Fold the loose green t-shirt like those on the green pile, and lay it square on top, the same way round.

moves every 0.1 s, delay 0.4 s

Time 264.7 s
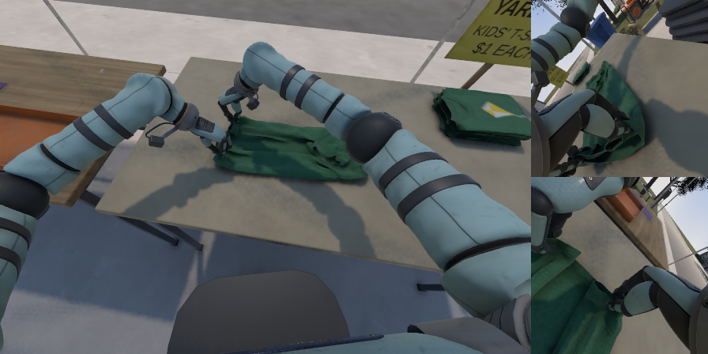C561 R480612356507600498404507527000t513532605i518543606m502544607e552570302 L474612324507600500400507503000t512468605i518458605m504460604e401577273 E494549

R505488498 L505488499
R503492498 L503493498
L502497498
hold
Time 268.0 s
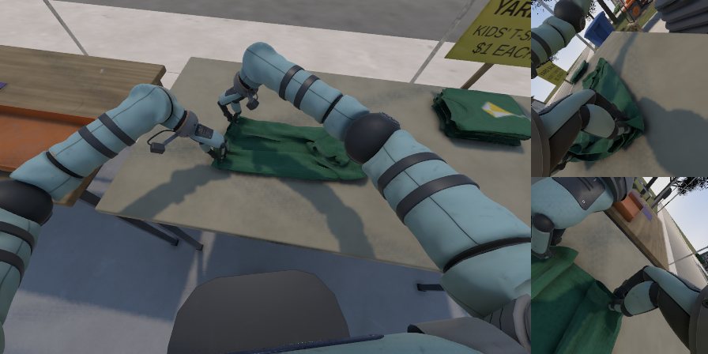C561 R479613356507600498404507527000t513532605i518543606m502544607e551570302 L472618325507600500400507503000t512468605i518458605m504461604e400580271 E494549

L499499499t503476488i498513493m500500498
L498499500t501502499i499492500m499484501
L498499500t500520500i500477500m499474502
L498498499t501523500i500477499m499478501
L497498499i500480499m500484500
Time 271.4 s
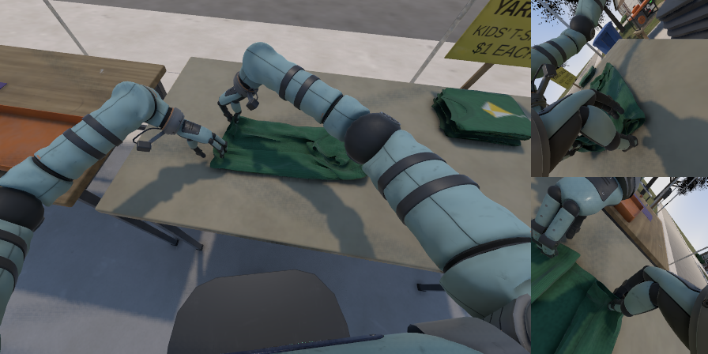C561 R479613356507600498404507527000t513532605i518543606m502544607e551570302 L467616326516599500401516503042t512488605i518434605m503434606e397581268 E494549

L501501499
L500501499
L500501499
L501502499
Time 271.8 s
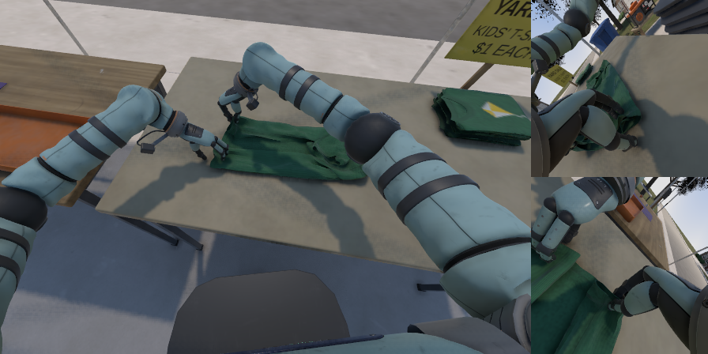C561 R479613356507600498404507527000t513532605i518543606m502544607e551570302 L467618326513599499401513503042t512488605i518434605m503434606e398581269 E494549

L501502499t501500500
hold
hold
hold
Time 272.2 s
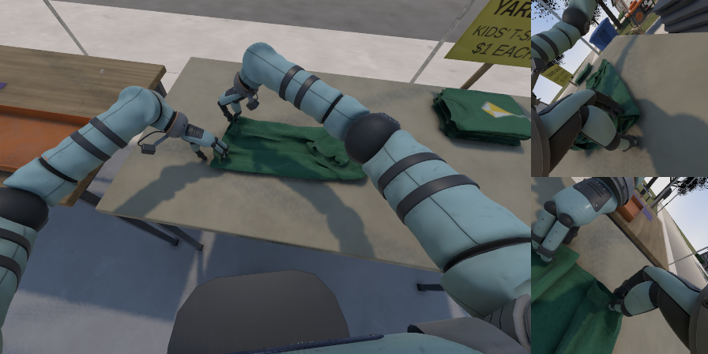C561 R479613356507600498404507527000t513532605i518543606m502544607e551570302 L467619326513599500401513503042t512488605i518434605m503434606e398582269 E494549

L500501499t501499500
L500500499
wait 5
L502501498500499498500t500495500i500505500m500506500
L503502498500499496500
L504502499500500495500i500505500m500506500
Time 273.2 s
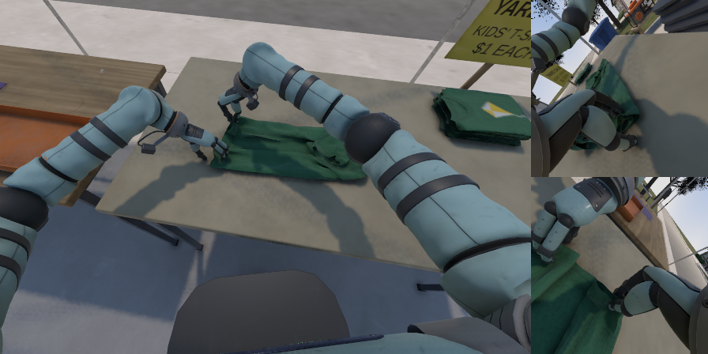C561 R479613356507600498404507527000t513532605i518543606m502544607e551570302 L467619326513599499401513503041t513487605i518434605m503434606e398582269 E494549

L504503499500500495500i500505500m500506500
L504503499500500494500t500495500i500506500m500506500
L504503499500500494500i500505500m500506500
L504504499499500493500t500495500i500506500m500506500
L505504499499500492500t500496500i500506500m500506500
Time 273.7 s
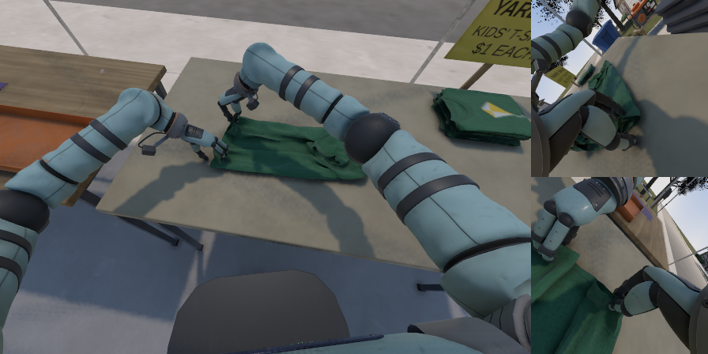C561 R479613356507600498404507527000t513532605i518543606m502544607e551570302 L468619326517599500401517503035t512486605i518438605m503439606e399583268 E494549

L505504498500500492500t500496500i500506500m500506499
L504504499500500492500t500497501i500506500m500506500
L504504499500500491500t500498501i500506500m500506500
L504504499500500490500t500498501i500506500m500505500
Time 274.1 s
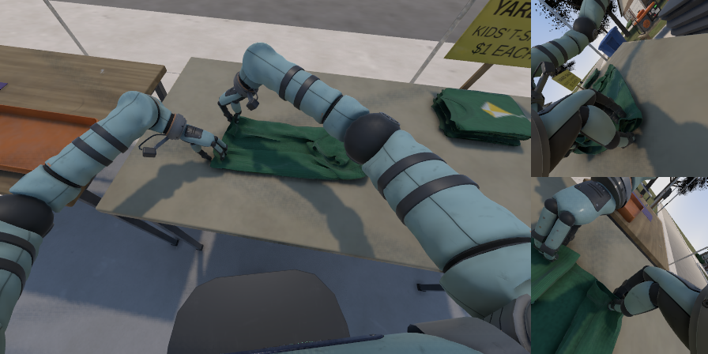C561 R479613357507600498404507527000t513532605i518543606m502544607e551570302 L469619326525597500403525502024t512482604i518444606m503446606e399585267 E494549

L505503499500500492500t500498501i500506500m500506500
L505503498500500495500t500498501i500507499m500506500
Lt500498500i500507498m500506499
L504502498t500497501i500507498m500505499
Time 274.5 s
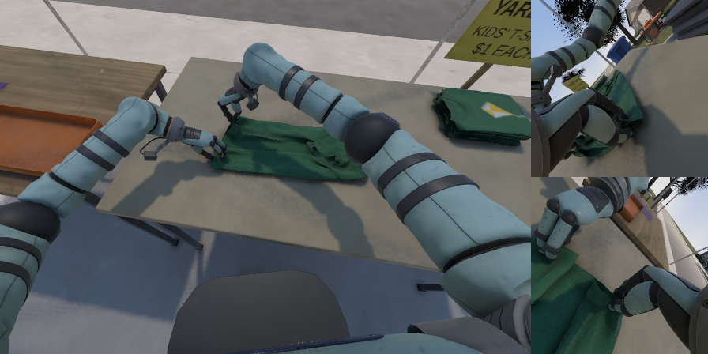C561 R479613356507600498404507527000t513532605i518543606m502544607e551570302 L470619326536593499407536503009t513474604i518451606m503453606e400589265 E494549

Lt501493498i499508497m501505497
Lt502479491i498516492m501510494
L502503499t505467482i496525486m502515491
Lt505464479i496528484m501516490
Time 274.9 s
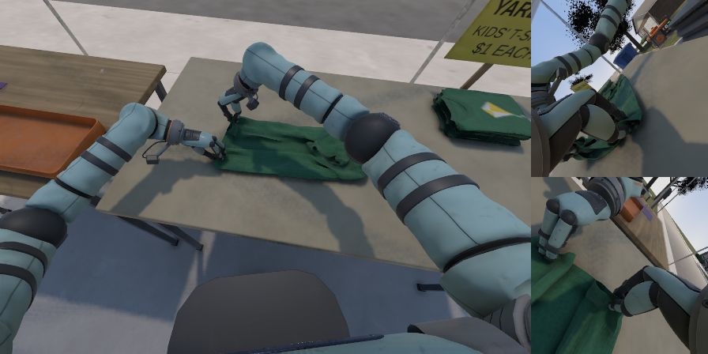C561 R479613356507600498404507527000t513532605i518543606m502544607e551570302 L471619326543590500410543502000t513470604i518456606m503458607e401592264 E494549

hold
hold
Lm502514492
Lt505464479i496527483
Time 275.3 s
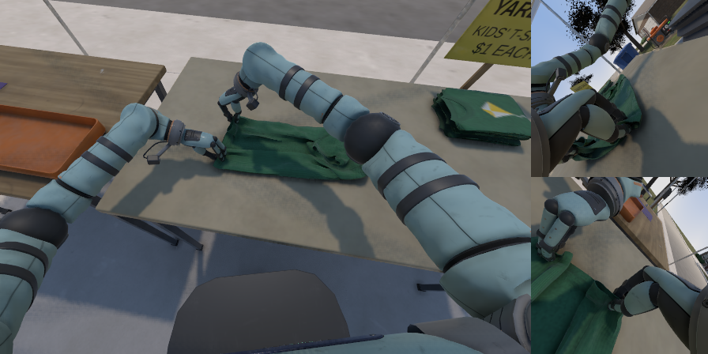C561 R479613356507600498404507527000t513532605i518543606m502544607e551570302 L472619326543590500410543502000t513469604i518457606m506458606e401592264 E494549

R502497499 L502501499
R505493498500500501500 L504496498
R507490498500500502500 L507490498499500501500
R509487498501500502500 L509486498
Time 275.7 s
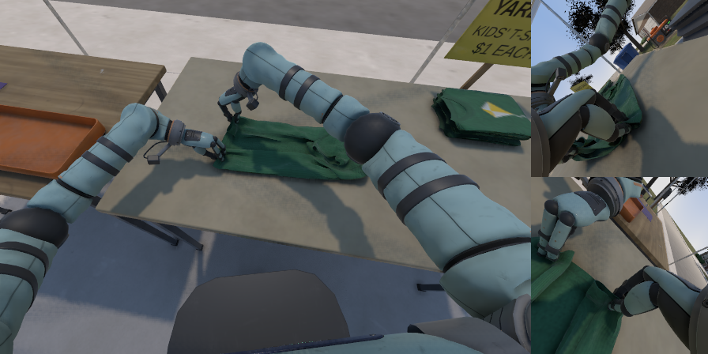C561 R479613356507600498404507527000t513532605i518543606m502544607e551570302 L472619326543590500410543502000t513469604i518458606m503462605e401592264 E494549

R510485498501500502500 L510484498500500501500
R511485498500500502500 L511482498501500501500
R511486497500499502500 L511482498500500501500
R512486497500499502500 L511483498500500502500
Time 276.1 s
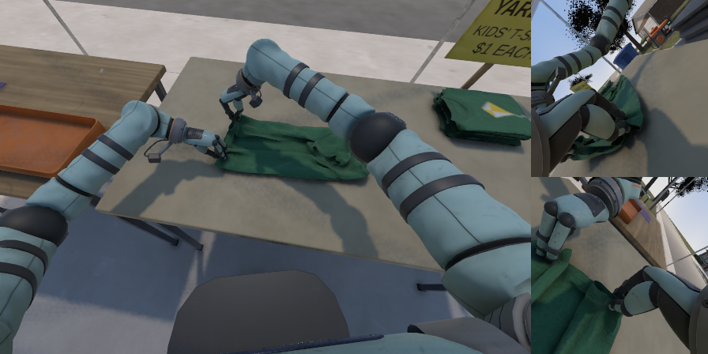C561 R481610356505600498404506527000t513532605i518543606m502544607e554570302 L474617325543590499410543502000t513468604i518457606m503463605e401591264 E494549

R513485498500500502500 L511483498
R513484498501500503500 L512482498
R513485497 L513483497500500501500
R514485497500500502500 L514483497
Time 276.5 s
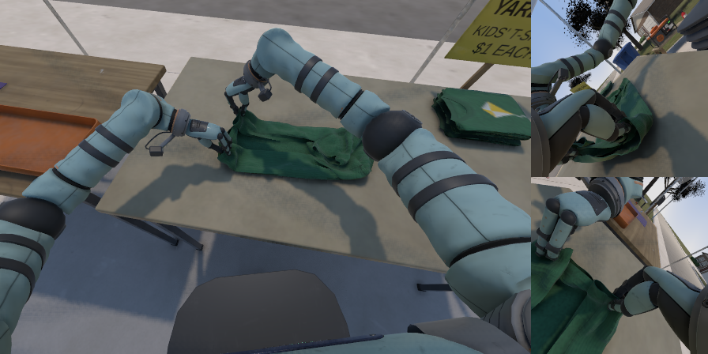C561 R485604355502600499404503526000t513532605i518543606m502544607e560569303 L478610325541591499409541502000t513468604i518457606m503463605e401588267 E494549

R514485498500500502500 L514483497500499501500
R515486498500500502500 L515483497500499501500
R515487497501500502500 L515483498500500501500
R515487497501499502500 L516484498500500501500
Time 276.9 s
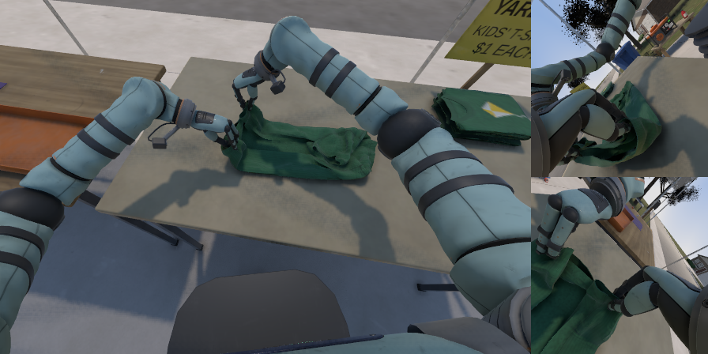C561 R491598355499600500404499526000t513532605i518543606m502544607e566568303 L483603324539592499408539502000t513468604i518457606m503463605e402585270 E494549

R516487497500499502500 L516485497500500502500
R517487497500500502500 L516485497
R517488497500500502500 L516485497500500501500
R517489497500500502500 L517486497
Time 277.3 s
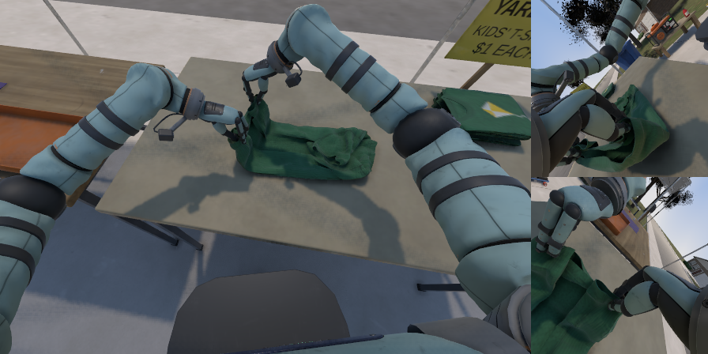C561 R497592354496600501404496526000t513532605i518543606m502544607e573567302 L490596324537593499407537501000t513468604i518457606m503463605e404581274 E494549

R517489498501500502500 L518487497501500501500
R518490497 L518488497
R518492497500499502500 L518488497500499501500
R518492497500499502500 L518489497500499501500
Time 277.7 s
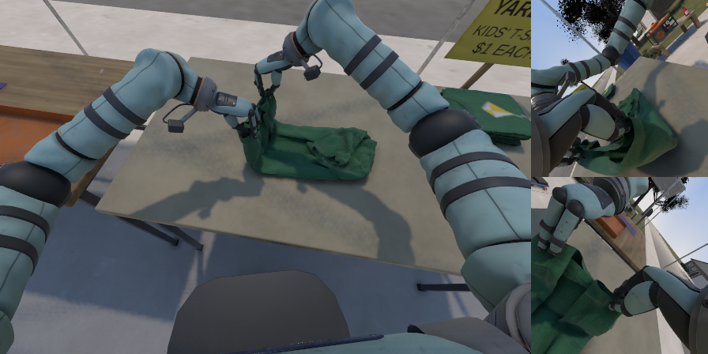C561 R504587354493600501404493526000t513532605i518543606m502544607e580566301 L497590323535594499406535501000t513468604i518457606m503463605e408577278 E494549

R519492497500500502500 L518490497500500501500
R519493497500500502500 L518491497500500501500
R518494497501500502500 L518492497500500502500
R518495497501500502500 L519493497
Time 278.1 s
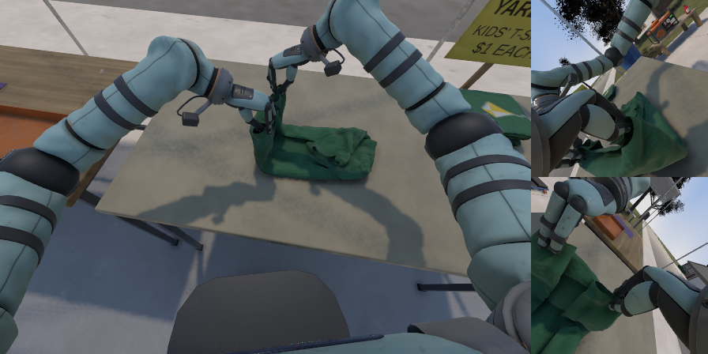C561 R512584353489599502404489525000t513532605i518543606m502544607e586566299 L505585322534594500406534501000t513468604i518457606m503463605e412573282 E494549

R519495496 L519494497501499501500
R519497497500500501500 L518495497501499501500
R518498497500500502500 L518495497500500501500
R519498497501499502500 L519496497500500501500
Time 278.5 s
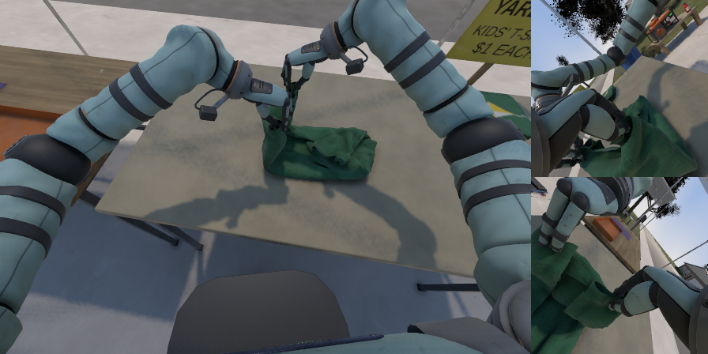C561 R520581352486599503404486525000t513532605i518543606m502544607e593566296 L513582321531595499405531501000t513468604i518457606m503463605e418569286 E494549

R519499496501499502500 L519498496
R518500497500500502500 L518499497500500501500
R518501497500500502500 L518499497
R518502497 L518500497501499501500
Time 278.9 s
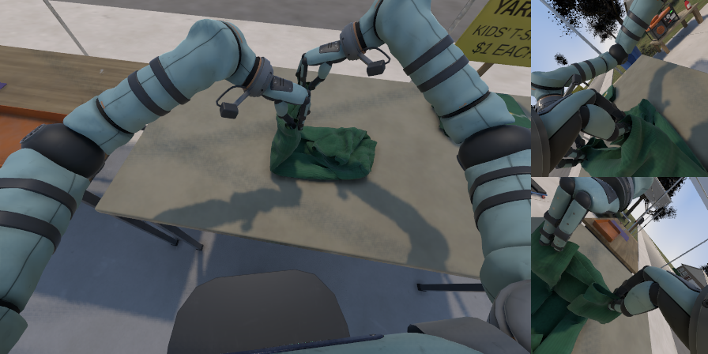C561 R529581351484599504404483524000t513532605i518543606m502544607e599566292 L522580321529596500404529500000t513468604i518457606m503463605e425567289 E494549

R518502497501500502500 L518501497501499501500
R518504497 L518502496500500501500
R518505497500500502500 L517504496500500501500
R517505497 L517504497500500501500
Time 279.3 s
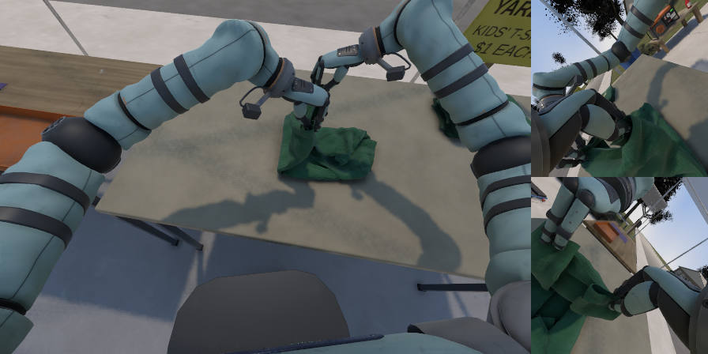C561 R537582350480598504405480524000t513532605i518543606m502544607e605568288 L530581320528596499404528500000t513468604i518457606m503463605e432565291 E494549

R516506497501499502500 L517505498501499501500
R516507496 L516506497501499501500
R517507496500500501500 L516507496500500501500
R516508497500500502500 L516507497500500501500
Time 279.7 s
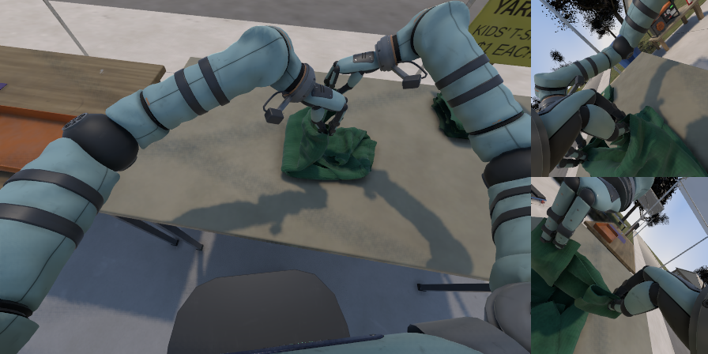C561 R546584350477597505406477524000t513532605i518543606m502544607e609570284 L538583319526597500403526500000t513468604i518457606m503463605e439564292 E494549

R515509497501500502500 L516508497501500501500
R515510497501500502500 L515509497501500501500
R515509497 L514509497500499501500
R514510497500500501500 L514510497500499501500
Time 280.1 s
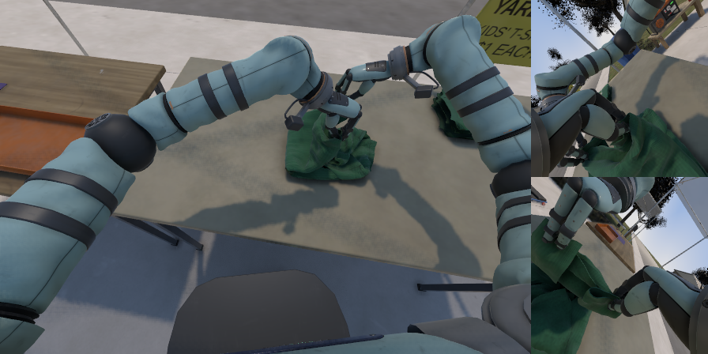C561 R553588349475597505406474523000t513532605i518543606m502544607e613572280 L546586319524597500403524499000t513468604i518457606m503463605e447564292 E494549

R513510497500500502500 L513510497500500501500
R513511497501500502500 L513511497500500501500
R513511498501500502500 L513511497501500501500
R512512498 L512512497501500501500
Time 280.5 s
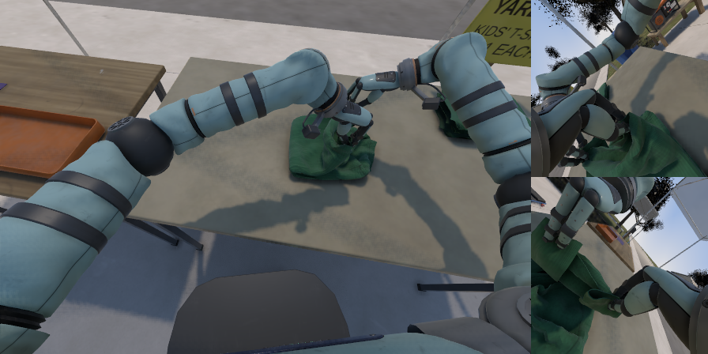C561 R560593348472596506407471522000t513532605i518543606m502544607e615575276 L553591318522598500402522499000t513468604i518457606m503463605e454565291 E494549

R511512497501499501500 L511512498500499501500
R511512497501499502500 L511512498500499501500
R510512498500500502500 L510512497501500501500e515496497
R510512498500500502500 L509512497501500501500e513492499
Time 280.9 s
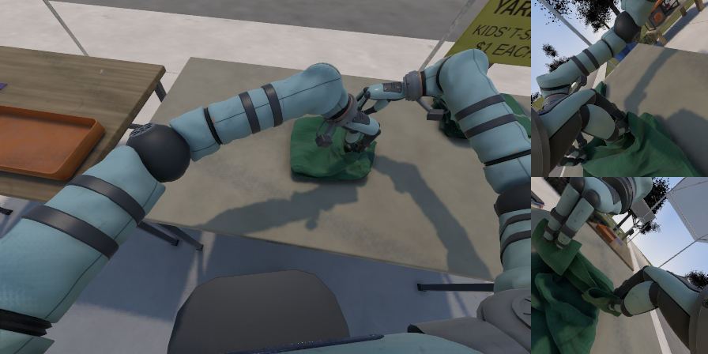C561 R566598348468595507408468522000t513532605i518543606m502544607e616578272 L559597317520598500402520499000t513468604i518457606m503464605e461567289 E494549

R509511498 L509511498500500501500e515494497
R508511497501500501500 L508512498500500501500e516496496
R508511497501500502500 L508511497500499501500e515497495
R507510498501500502500 L507510498500499501500e515498494
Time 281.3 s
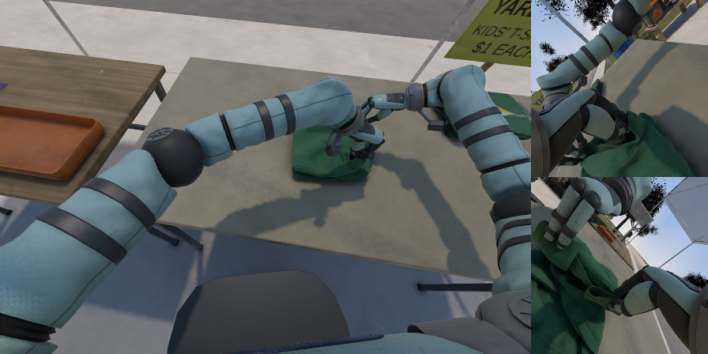C561 R571605347465594507409465521000t513532605i518543606m502544607e616581270 L564603317518598501402518498000t513468604i518457606m503464605e467567288 E494549

R506508498 L505508498501500501500
R503503498500500501500 L502503498501500501500
hold
hold
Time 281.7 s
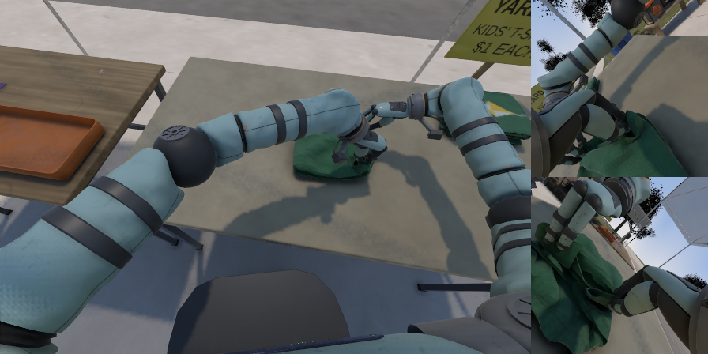C561 R575610347463592508410462520000t513532605i518543606m502544607e616583269 L569609316516599500401516498000t513468604i518457606m503464605e472564286 E494549

hold
R499498499
hold
R498498500 L497498498
hold
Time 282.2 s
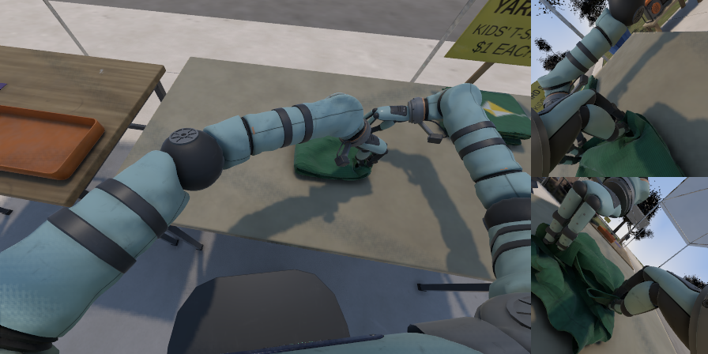C561 R577612347461592508410461521000t513532605i518543606m502544607e615585268 L570611316515599501401515498000t513468604i518457606m503464605e475564285 E494549

R498498499
hold
hold
hold
hold
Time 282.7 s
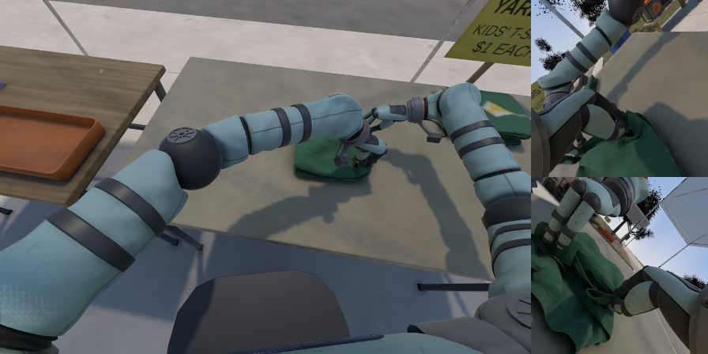C561 R576612347461592508410461521000t513532605i518543606m502544607e615585269 L569611316515599501401515498000t513468604i518457606m503464605e475564285 E494549

R497498499 L497498499 B500499500
R496498499 L496498499 B499498500
R496498499 L496498499 B499497500
R496498499 L495498499 B499495500
R494498500 L493498499 B499494500
R493499500 L492499500 B498494500
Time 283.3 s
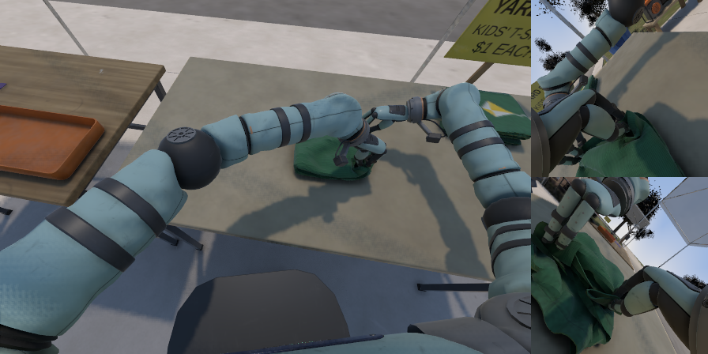C561 R576612347462592508410461521000t513532605i518543606m502544607e615585269 L569611316515599501401515498000t513468604i518457606m503464605e474564285 E494549

R492498500 L491498500 B498493500
R491497500 L490497499 B498492500
R490498500 L490498499 B498491500
R489499500 L489499501 B498491500
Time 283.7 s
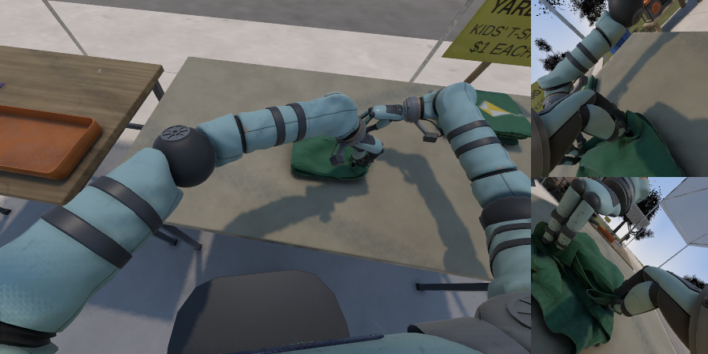C561 R574612347461592508410461521000t513532605i518543606m502544607e614585269 L567611317515599501401515498000t513468604i518457606m503464605e472564286 E494549

R488498501 L489498501 B497490500
R487497501 L487498500 B497489500
R487497500 L487498500 B497488500
R487498500 L486499501 B497487500
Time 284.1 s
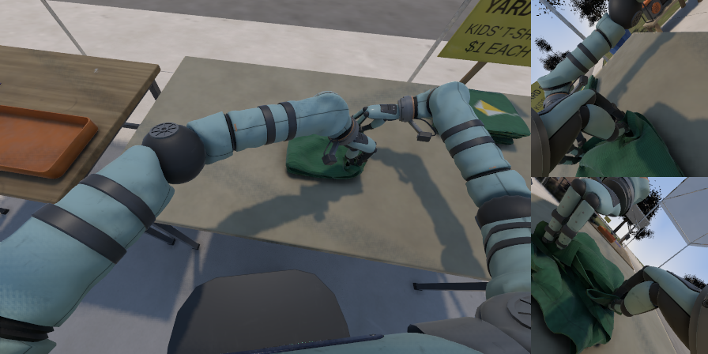C561 R570612348462592508410461520000t513532605i518543606m502544607e613586270 L563611317515599501401515498000t513468604i518457606m503464605e467565288 E494549

R486499501 L486499500 B496486500
R485499501 L485498501 B496486499
R485498501 L484498501e487498503 B497486499
R484497501 L484498500 B497485500
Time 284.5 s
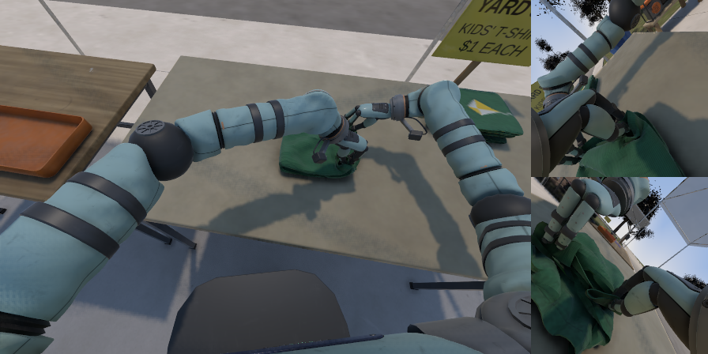C561 R565612349462592508410461521000t513532605i518543606m502544607e612587271 L558611318515599501401515498000t513468604i518457606m503464605e462565289 E494549

R483498502 L483498501 B496485500
R484499501 L483499502 B496485500
R484498500 L483498501 B496484500
R483497501 L483498501 B496484500
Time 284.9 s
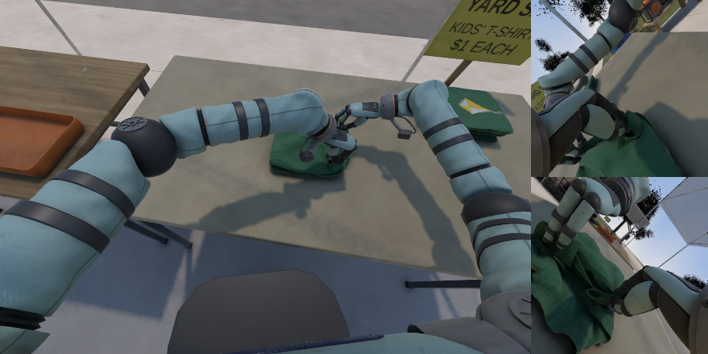C561 R558612350462592508410461521000t513532605i518543606m502544607e609588273 L551611319515599501401515498000t513468604i518457606m503464605e455565291 E494549

R483498502 L483498501 B496484500
R482498502 L482499502 B496484499
R482498501 L482499501 B495484499
R483498501 L483498501 B495484500
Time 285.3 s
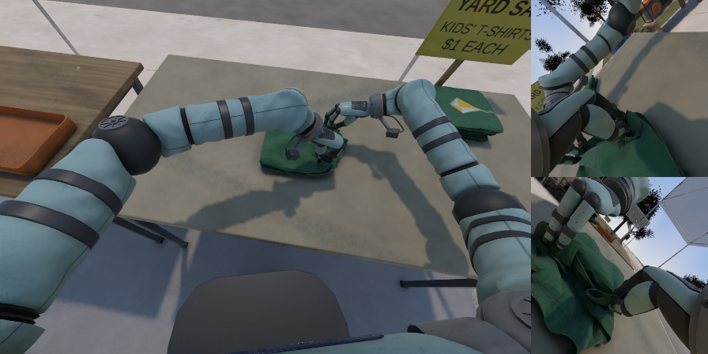C561 R551612351462592508410461521000t513532605i518543606m502544607e607589274 L544611320515599501401515498000t513468604i518457606m503464605e448565292 E494549

R483498501 L483498501 B496484500
R483498501 L483498501 B496484500
R483499502 L483499502 B496484500
R484498502 L484499501 B496484500
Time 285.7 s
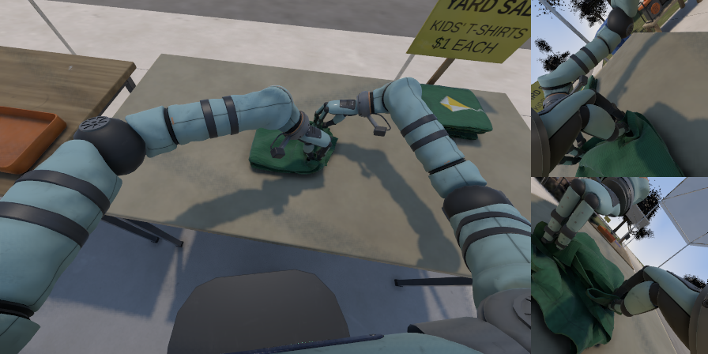C561 R544612352462592508410461521000t513532605i518543606m502544607e603590277 L537611321515599501401515498000t513468604i518457606m503464605e441566292 E494549

R484498501 L484498501 B496485499
R484498500 L484498501 B496485499
R485497501 L485499500 B497486500
R485498501 L485499501 B497487500
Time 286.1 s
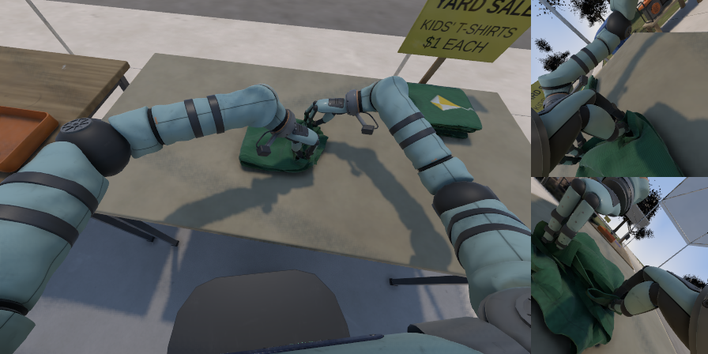C561 R536612353462592508410461521000t513532605i518543606m502544607e599590279 L530611322515599501401515498000t513468604i518457606m503464605e435566291 E494549

R486499501 L485498502 B497487500
R487498501 L487498501 B497487500
R488498501 L488498500 B497488500
R488498500 L488499500 B497489500
